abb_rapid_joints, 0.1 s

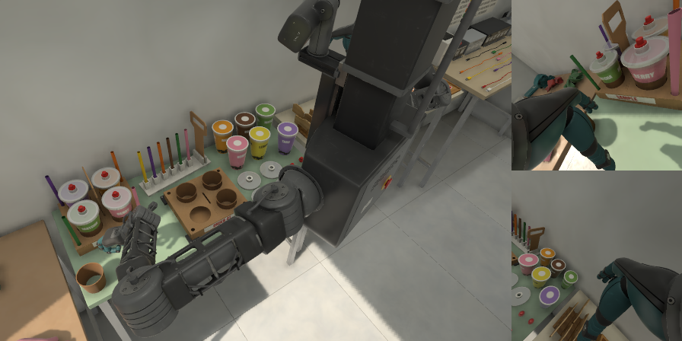R joints -38 68 83 133 90 -98 22, 327 -446 475, 0 0 -100, 100 0 0, 96, tips 15 -12 123, 21 106 124, 4 106 125, -13 107 122. L joints 72 84 -104 115 30 -57 94, 458 463 106, 0 1 -100, -81 -59 0, 94, tips 15 8 124, 24 -101 126, 6 -102 125, -10 -41 66. Torso joints 449. Base. Camera -206 662 1151, 41 -53 -74, -75 -66 6
T_ROB_R: MoveAbsJ [-38.3,68.2,82.6,133.1,90.4,-98.2,21.7], vmax, fine, tool0;
T_ROB_R: g_MoveTo 96.0;
T_ROB_R: Set_thumb [14.9,-12.0,123.1];
T_ROB_R: Set_index [21.1,105.6,124.2];
T_ROB_R: Set_middle [3.9,106.3,125.3];
T_ROB_R: Set_ring [-12.6,106.7,121.6];
T_ROB_L: MoveAbsJ [71.5,83.7,-104.2,114.9,29.9,-57.3,94.1], vmax, fine, tool0;
T_ROB_L: g_MoveTo 94.5;
T_ROB_L: Set_thumb [14.8,8.0,124.1];
T_ROB_L: Set_index [24.0,-101.4,125.8];
T_ROB_L: Set_middle [6.3,-101.5,125.3];
T_ROB_L: Set_ring [-10.0,-40.6,65.7];
Set_torso [449.2];
Set_base [0.0,0.0,0.0];

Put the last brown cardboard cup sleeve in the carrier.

T_ROB_R: MoveAbsJ [-38.3,68.2,82.6,133.1,90.3,-98.2,21.7], vmax, fine, tool0;
T_ROB_L: MoveAbsJ [71.1,85.6,-102.6,107.7,34.1,-51.5,88.6], vmax, fine, tool0;
T_ROB_L: g_MoveTo 94.3;
T_ROB_L: Set_thumb [14.9,8.3,124.0];
T_ROB_L: Set_index [23.9,-101.4,125.8];
T_ROB_L: Set_middle [6.3,-101.7,125.3];
T_ROB_L: Set_ring [-10.0,-40.4,65.4];
Set_base [0.0,-0.1,0.0];
